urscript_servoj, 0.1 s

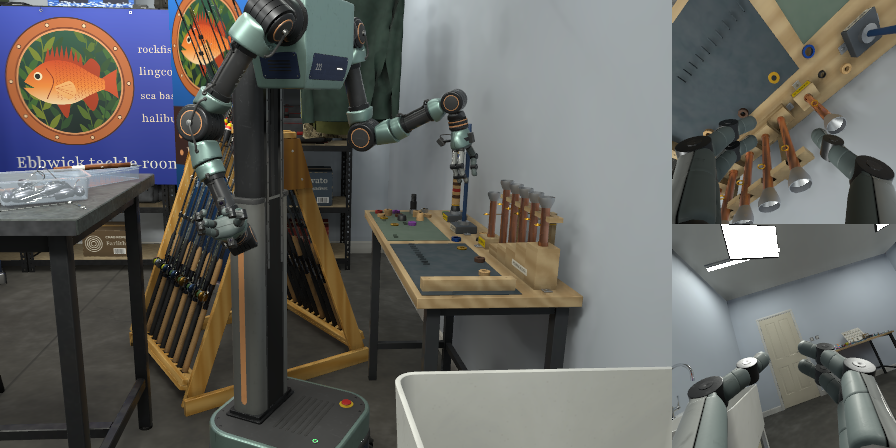R joints -41 7 69 67 103 81, 80 -489 225, 29 -84 45, -86 -44 -27, 31, tips 0 -25 145, 12 23 147, -12 23 147. L joints 3 10 114 3 -104 -105, 466 308 246, 22 13 -97, 26 95 19, 60, tips 0 39 146, 12 -38 147, -12 -37 146. Torso joints 905. Base. Camera 831 -1516 496, -40 89 -22, 91 41 1
servoj([-0.7093, 0.1170, 1.2110, 1.1766, 1.7956, 1.4120]) # right
rq_move(193) # right
set_thumb([0.000, -0.025, 0.145]) # right
set_index([0.012, 0.023, 0.147]) # right
set_middle([-0.012, 0.023, 0.147]) # right
servoj([0.0608, 0.1776, 1.9820, 0.0451, -1.8191, -1.8326]) # left
rq_move(134) # left
set_thumb([0.000, 0.039, 0.146]) # left
set_index([0.012, -0.038, 0.147]) # left
set_middle([-0.012, -0.037, 0.146]) # left
set_torso([0.905])
set_base([0.000, 0.000, 0.0000])

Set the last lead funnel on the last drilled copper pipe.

rq_move(192) # right
set_index([0.012, 0.024, 0.147]) # right
servoj([-0.1188, 0.1712, 2.1382, -0.0086, -1.7320, -1.8143]) # left
rq_move(133) # left
set_thumb([0.000, 0.040, 0.146]) # left
set_base([0.000, 0.000, -0.0001])
